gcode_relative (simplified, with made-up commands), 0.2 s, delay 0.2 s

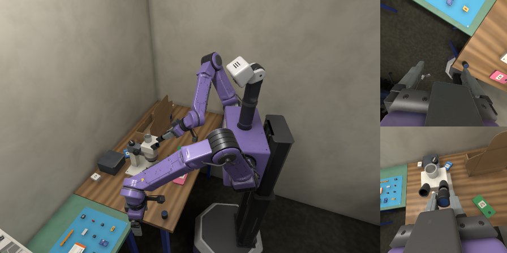R 418 -47 310, 68 -21 -70, -29 -96 0, 30. L 470 380 227, 0 0 -100, 0 -100 0, 94. Base. Camera 262 822 1084, 4 -77 -63, -100 -6 2

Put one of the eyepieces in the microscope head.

T1 G91 G1 X3.2 Y-1.1 Z-3.4 A0.0 B0.0 C0.0 S19.8
